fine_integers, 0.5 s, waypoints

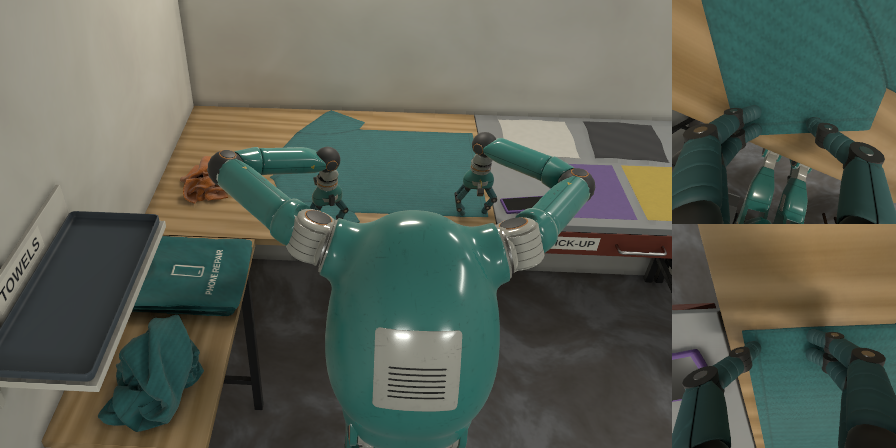R 556 -226 818, 0 0 -100, 0 100 0, 50, tips 0 -34 145, 12 33 146, -12 32 146. L 456 223 819, 1 1 -100, 42 -91 -1, 50, tips 0 34 146, 12 -33 147, -12 -33 147. Base. Camera -1081 133 2074, 77 3 -63, 4 -100 0
55553,-22573,81780,-40,-31374,-47,4990,0,-3442,14547,1152,3273,14629,-1152,3243,14635,45571,22284,81918,-30604,-6729,-135,4969,0,3390,14561,1151,-3289,14667,-1152,-3289,14667,0,0,0

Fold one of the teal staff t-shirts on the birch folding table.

55538,-22585,81495,-40,-31340,-38,4566,0,-3070,14547,1151,2931,14684,-1152,2938,14720,45653,22252,81476,-30604,-6729,-127,4658,0,3085,14533,1152,-2966,14655,-1152,-3009,14643,-22,4,3
